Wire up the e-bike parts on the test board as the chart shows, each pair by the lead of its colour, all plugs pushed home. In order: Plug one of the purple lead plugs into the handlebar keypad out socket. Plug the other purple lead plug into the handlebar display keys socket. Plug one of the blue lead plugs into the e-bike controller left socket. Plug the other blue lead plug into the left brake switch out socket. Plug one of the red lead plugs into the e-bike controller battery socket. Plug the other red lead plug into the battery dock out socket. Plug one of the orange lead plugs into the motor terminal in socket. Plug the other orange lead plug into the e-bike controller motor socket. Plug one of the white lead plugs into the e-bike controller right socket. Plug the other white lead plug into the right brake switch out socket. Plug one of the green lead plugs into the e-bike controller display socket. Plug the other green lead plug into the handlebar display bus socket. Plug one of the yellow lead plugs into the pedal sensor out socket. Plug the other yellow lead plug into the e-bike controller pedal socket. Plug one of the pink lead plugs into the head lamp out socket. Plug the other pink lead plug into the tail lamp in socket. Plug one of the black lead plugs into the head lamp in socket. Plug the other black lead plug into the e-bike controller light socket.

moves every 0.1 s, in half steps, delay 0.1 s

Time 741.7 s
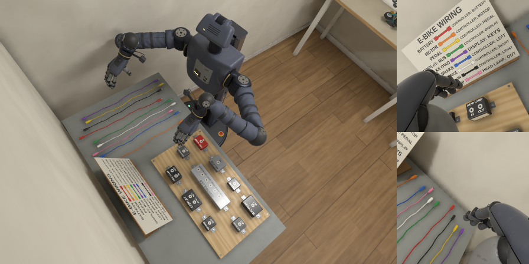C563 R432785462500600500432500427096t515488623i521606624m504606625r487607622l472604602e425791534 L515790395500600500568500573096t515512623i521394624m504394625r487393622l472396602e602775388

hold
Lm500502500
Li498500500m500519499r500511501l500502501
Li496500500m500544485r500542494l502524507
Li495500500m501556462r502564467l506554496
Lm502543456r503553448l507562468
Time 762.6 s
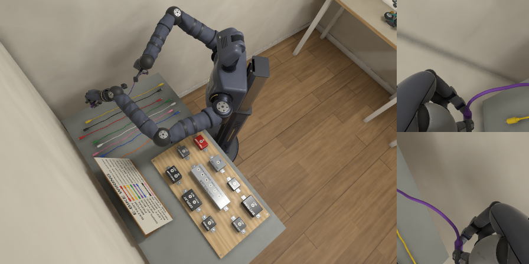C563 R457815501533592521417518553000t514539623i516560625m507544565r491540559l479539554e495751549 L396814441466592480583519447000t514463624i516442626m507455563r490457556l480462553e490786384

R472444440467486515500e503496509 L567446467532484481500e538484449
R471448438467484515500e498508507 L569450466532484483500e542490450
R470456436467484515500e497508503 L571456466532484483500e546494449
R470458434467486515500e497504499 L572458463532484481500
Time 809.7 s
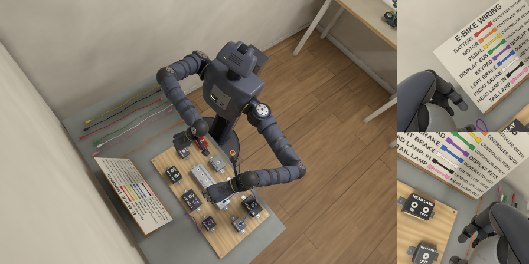C563 R515796381521594528411530467010t515529624i515565626m507543574r490541566l478539559e490749448 L541796326474596505590522537010t515471624i515435625m506457574r490460566l478461559e646786351

B500500422
L499500503 B500500422
B500500424
B500500428
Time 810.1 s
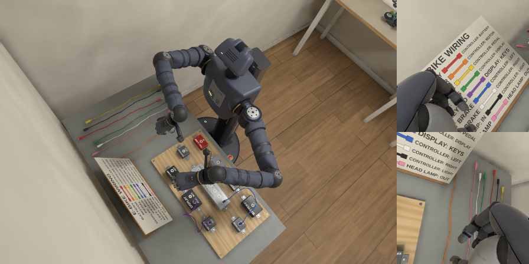C563 R496796397527594523406530485010t515529624i515565626m507543574r490541566l478539559e485749470 L511796338476597510596522519010t515471624i515435625m506457574r490460566l478461559e615786340

B500500434
B500500442
R502500499 B500500451
B500500462
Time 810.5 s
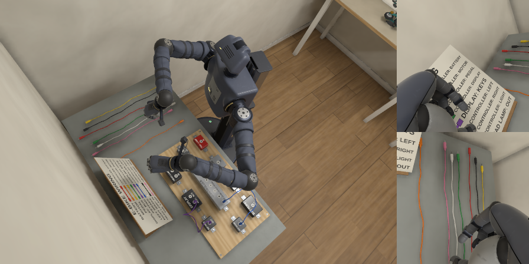C563 R480796419531594516405530507010t515529624i515565626m507543574r490541566l478539559e485749490 L480796358479597516598522496010t515471624i515435625m506457574r490460566l478461559e587786337

L503498497 B499500474
R503498497 B499500486
L505500496
hold
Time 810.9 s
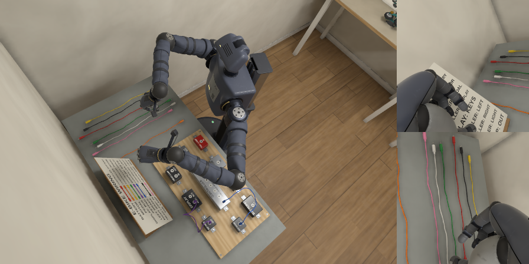C563 R475796428532594513406530515010t515529624i515565626m507543574r490541566l478539559e487749499 L471796367481597517597522488010t515471624i515435625m506457574r490460566l478461559e575786337

hold
hold
hold
R500500500
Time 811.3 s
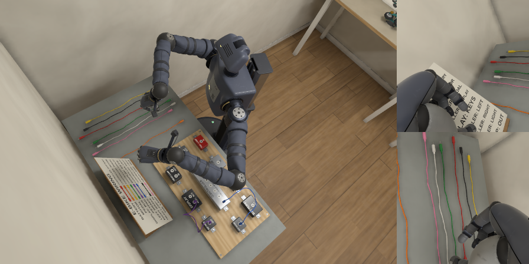C563 R476796428532594513406530515010t515529624i515565626m507543574r490541566l478539559e487749499 L471796367480596517597522488010t515471624i515435625m506457574r490460566l478461559e575786337

hold
hold
hold
hold
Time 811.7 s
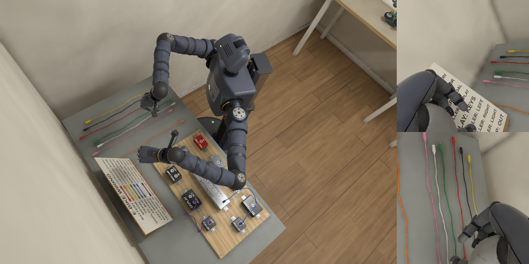C563 R476796428532594514406530515010t515529624i515565626m507543574r490541566l478539559e487749498 L471796367480597517597522488010t515471624i515435625m506457574r490460566l478461559e576786337

R499510517506504500500 L501504508496502501500
R499522534514510497500 L502508518492504503500
R496536550522516495500 L501512527489506504500
R496544563526520496500 L499514534485508507500
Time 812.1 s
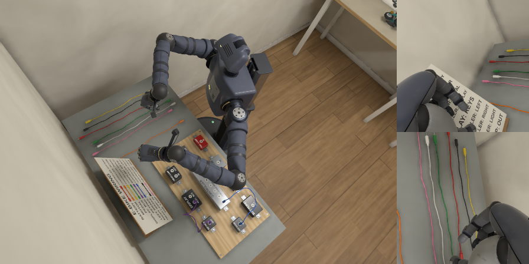C563 R476799433534592518407530522010t515529624i515565626m507543574r490541566l478539559e486750499 L472798369479597514596523485010t515471624i515435625m506457574r490460566l478461559e576786337

R495548567528520495500 L499516536485508507500
R497550566530520494500e489516510 L501516535485508507500
R497552566530522494500e494508506 L501516535485508507500
R496552565530522496500e497502503 L501518535483508506500
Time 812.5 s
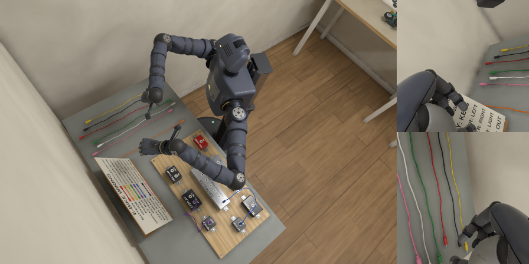C563 R475809447541586531413527542010t515529624i515565626m507543574r490541566l478539559e483754502 L471801376475597505594525477010t515471624i515435625m506457574r490460566l478461559e575786337

R498552564530520496500e498502501 L499518536483508506500
R498554564530520494500e499506496 L499516536485510507500
R497556562530522494500e498510494 L501516535485510507500
R499558559528522495500e496516489 L501516535485508507500
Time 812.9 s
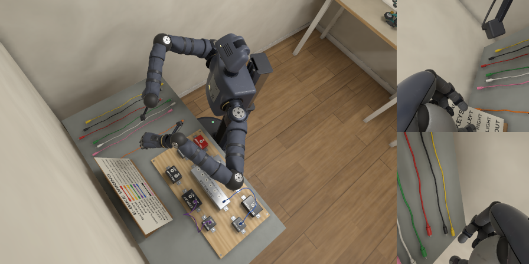C563 R475821462550576541422519560010t515529624i515565626m507543574r490541566l478539559e483754502 L471805384470595495591527468010t515471624i515435625m506457574r490460566l478461559e573787337

R501560559528520495500e494522489 L501518535485508507500
R501562559530520494500e495528485 L501518535485508505500
R500566557530520494500e494536481 L501518535485508505500
R501568552528520495500e492544482 L501518535485508507500
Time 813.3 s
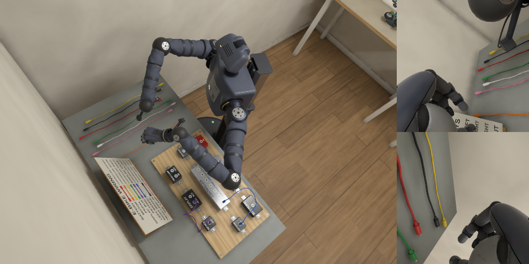C563 R476833474560564548434507574010t515529624i515565626m507543574r490541566l478539559e481759500 L471808391466593486588527460010t515471624i515435625m506457574r490460566l478461559e570788338

R504568543520514497500e485552494 L501516534489506506500
R507564534513508500500e483552506 L499514530492504503500
R508550523e485542511 L499510523
R504534513e489532510 L501508515
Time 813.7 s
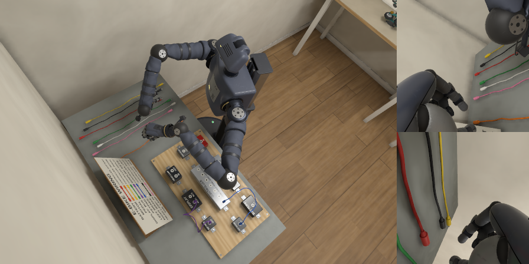C563 R477846482566556550441498580010t515529624i515565626m507543574r490541566l478539559e479769499 L471811397462591481585526454010t515471624i515435625m506457574r490460566l478461559e566789339

R504518505500500500500e496514506 L500504506
Re498506501 L501500502
hold
hold
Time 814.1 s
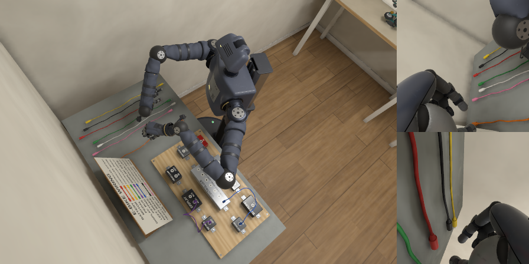C563 R477850484566556550441498581010t515529624i515565626m507543574r490541566l478539559e477774500 L471812399462591481585526454010t515471624i515435625m506457574r490460566l478461559e564789339

R500514500
R500528500
R500538500e494538502 L500500500
R500538500500502500500e494540506
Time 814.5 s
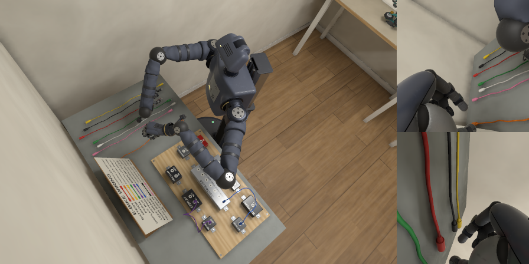C563 R477854484566556550441498581010t515529624i515565626m507543574r490541566l478539559e477776499 L471812399462591481585526454010t515471624i515435625m506457574r490460566l478461559e564789339

R500532500e496534506
R498522501
R500512500
hold
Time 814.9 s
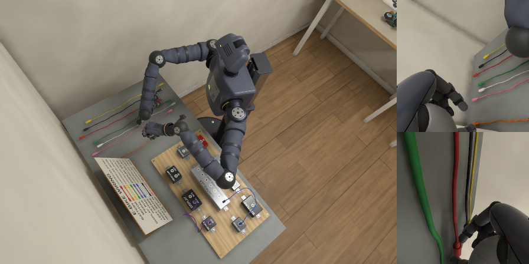C563 R477860484567556549442498581010t515529624i515565626m507543574r490541566l478539559e476783500 L471812399462591481585526454010t515471624i515435625m506457574r490460566l478461559e564789339

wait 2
Rt501504501i500494500
hold
R501502502t501505500i501494500
Rt501507500i501493500
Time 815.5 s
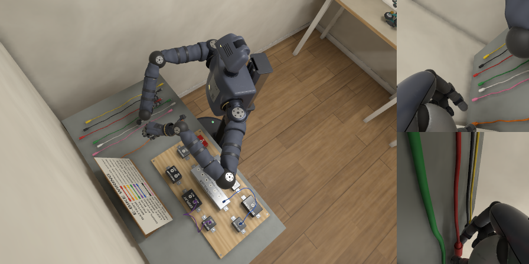C563 R477861484567556549442498581008t514530625i515563626m507543574r490541566l478539559e476784500 L471812399462591481585526454010t515471624i515435625m506457574r490460566l478461559e564789339

Rt501507500i501493500
Rt501501500
Rt502511496i502487495m500500499r500500499l501500499
Rt503521491i504477490m500500497r500500497l501500497
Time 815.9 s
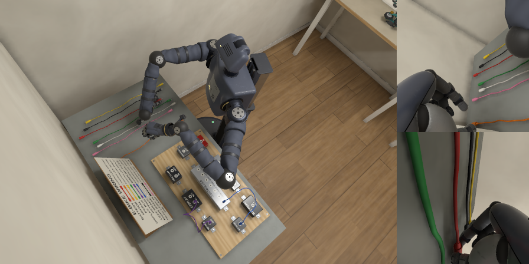C563 R477860484567556549442498581002t514534626i515559627m507543574r490541566l478539559e476783500 L471812399462591481585526454010t515471624i515435625m506457574r490460566l478461559e564789339

Rt504530486i506470484
Rt504527488m500500497r500500497
Rt504527488i503469484m500500497r500500497l500500498
Rt506527489i505469485m500500497l500500498
